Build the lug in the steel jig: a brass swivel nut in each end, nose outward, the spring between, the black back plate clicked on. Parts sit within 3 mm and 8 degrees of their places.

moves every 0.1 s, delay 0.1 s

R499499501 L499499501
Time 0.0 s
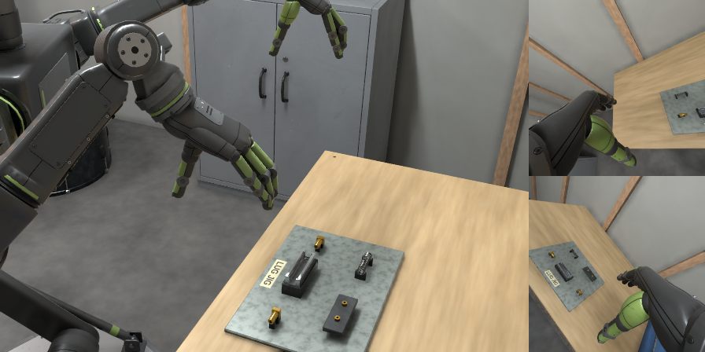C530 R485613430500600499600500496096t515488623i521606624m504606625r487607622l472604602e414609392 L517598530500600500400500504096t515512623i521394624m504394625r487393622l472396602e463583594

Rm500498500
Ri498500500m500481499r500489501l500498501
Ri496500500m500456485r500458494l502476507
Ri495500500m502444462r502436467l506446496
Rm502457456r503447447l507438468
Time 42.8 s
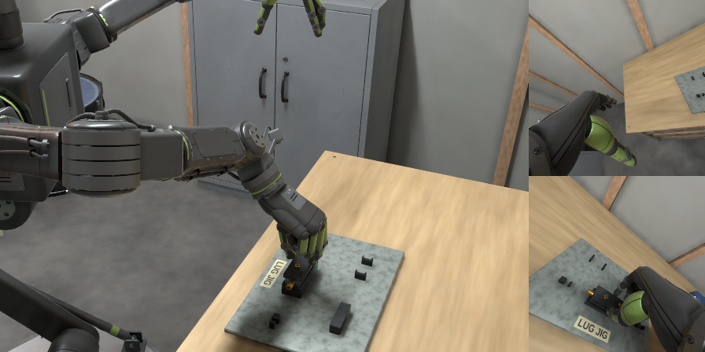C530 R515669469501600501592500460008t515531625i515564626m507543573r490541565l479539559e449594420 L510598560500600500400500504096t515512623i521394624m504394625r487393622l472396602e454588619

R498497500t501507498i501493498m500500499r500500499l500500499
Rt500501500i500498500m500500501r501500500l500500499
Rt501506499i501494499m500500499r500500499
R499500500t500507498i501492498m500500497r500500497l501500497
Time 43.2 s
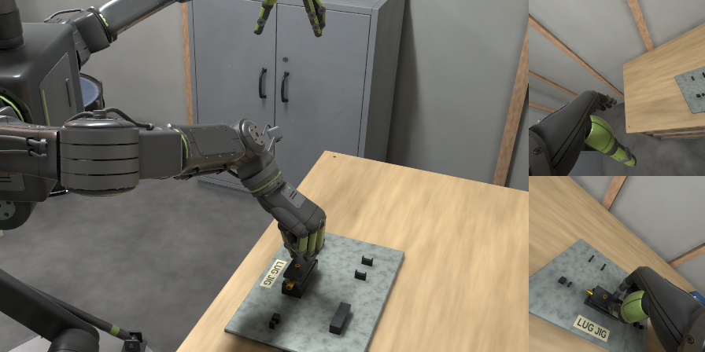C530 R515668469500600501592500460000t515536624i516558625m507543574r490540565l478539559e449594420 L510598560500600500400500504096t515512623i521394624m504394625r487393622l472396602e454588619

R499501500t500500501i500499501m499500500r500500501l500500501
R499502500t499500500i500501500m500500501r500500501l500500501
R499504500t499495501i499505501
R499505500t500499501i500502501
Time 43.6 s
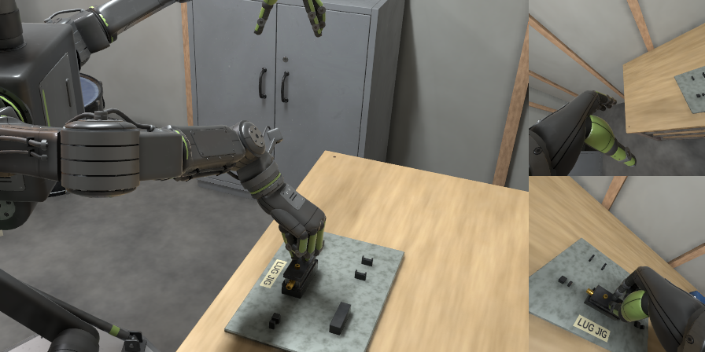C530 R515669469500600501592500460000t515538624i516555625m506543574r490540566l478539559e449594420 L510598560500600500400500504096t515512623i521394624m504394625r487393622l472396602e454588619

R499506500
R499508500t501501500i500501500
R499511500t501506498i501495498m500500498r500500498l501500498
R499513499t501507498i501493498m500500497r500500497
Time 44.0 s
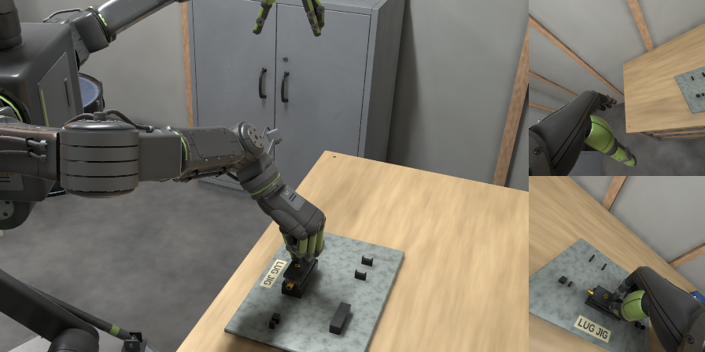C530 R515669469501600501592499460000t515538624i516556625m507543574r490540566l478539559e449595420 L510598560500600500400500504096t515512623i521394624m504394625r487393622l472396602e454588619

R499514499i501493498m500500497l501500497
R501500499500500500500t503509497i501494498m500500497r500500497l501500497
R501500498t502496502i499506502m500500503r500500502l500500502
Rm500500502r500500502
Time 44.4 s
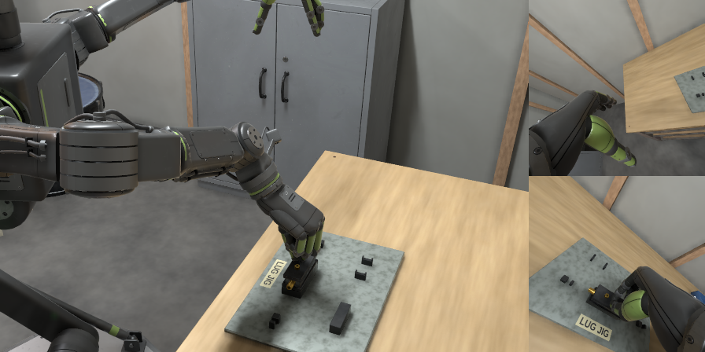C530 R515669469501600501592500461000t514541623i517552624m507544570r490540562l479539556e450595420 L510598560500600500400500504096t515512623i521394624m504394625r487393622l472396602e454588619

R498500499499500500500t501496501m500500504
Rt501496501r500500502
hold
R498499499t501491500i499508500
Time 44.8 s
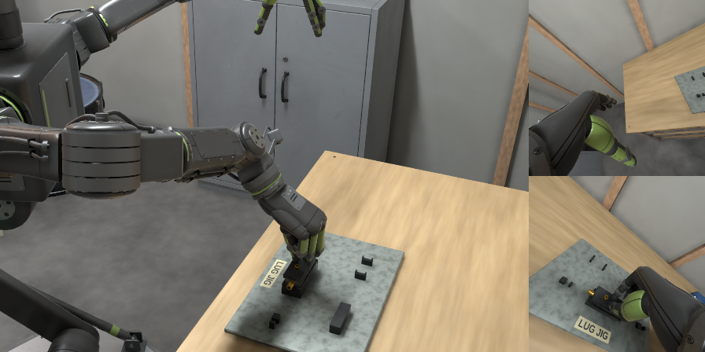C530 R515669469501600501592499461000t515538624i516556625m507543574r490540565l479539559e450595420 L510598560500600500400500504096t515512623i521394624m504394625r487393622l472396602e454588619

R498490499t501477500i498523500
R497479499t500473499i498526499
R493471500t499486500i499514500
R487467500500500501500t499498500i500502500
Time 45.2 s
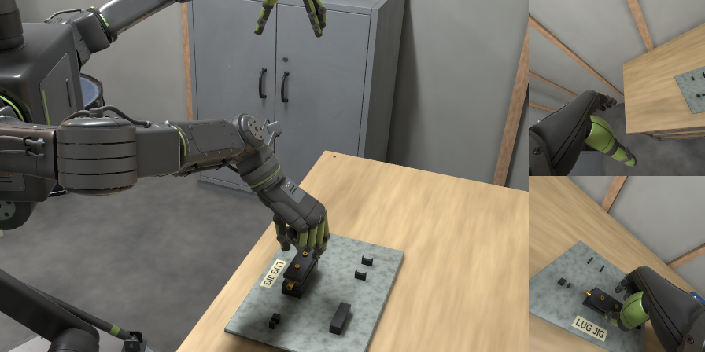C530 R515664469501600501592499461030t516516624i514578625m507544575r490540566l479539559e448593420 L510598560500600500400500504096t515512623i521394624m504394625r487393622l472396602e454588619

R480466498499501501500i501496500
R476466498t500503500
R479473498t500502500
R485482498500500501500
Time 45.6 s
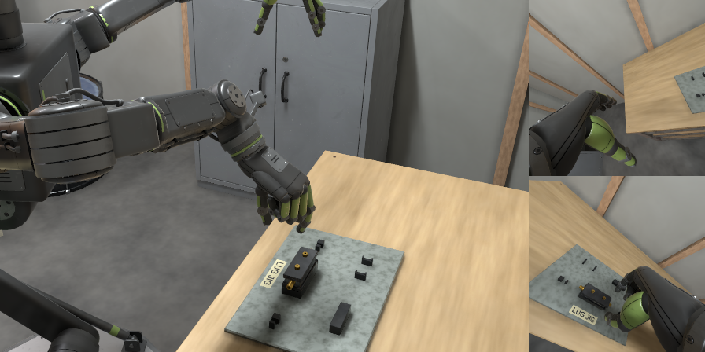C530 R506650468501600500592500460027t515518624i515576625m507544575r490540566l479539559e443586416 L510598560500600500400500504096t515512623i521394624m504394625r487393622l472396602e454588619

R492491499
hold
hold
hold
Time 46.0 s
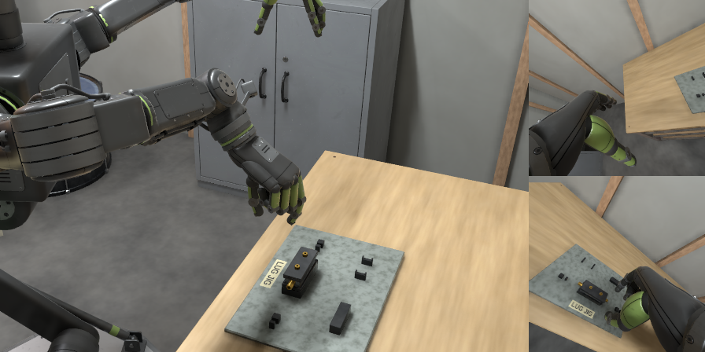C530 R504647468500600500592500460026t515518624i515575625m507544575r490540566l479539559e440585414 L510598560500600500400500504096t515512623i521394624m504394625r487393622l472396602e454588619

hold
hold
hold
R499499500
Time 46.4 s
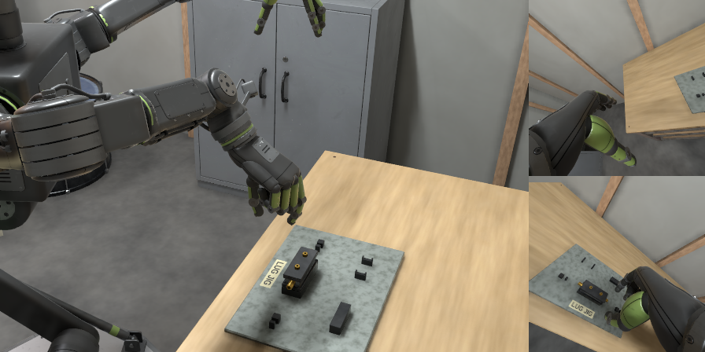C530 R504647468500600500592500460026t515518624i515575625m507544575r490540566l479539559e440585414 L510598560500600500400500504096t515512623i521394624m504394625r487393622l472396602e454588619

hold
hold
hold
hold
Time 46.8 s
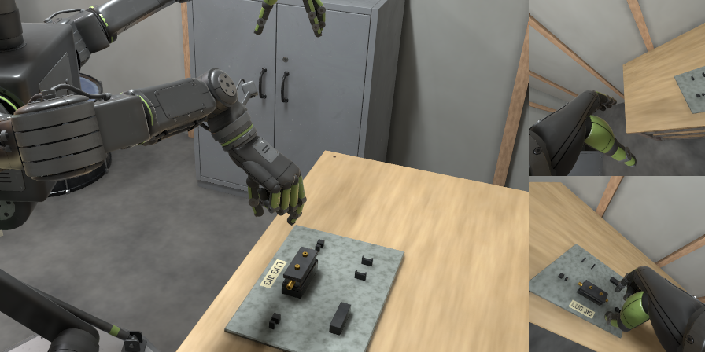C530 R504647468500600500592500460026t515518624i515575625m507544575r490540566l479539559e440585414 L510598560500600500400500504096t515512623i521394624m504394625r487393622l472396602e454588619

done
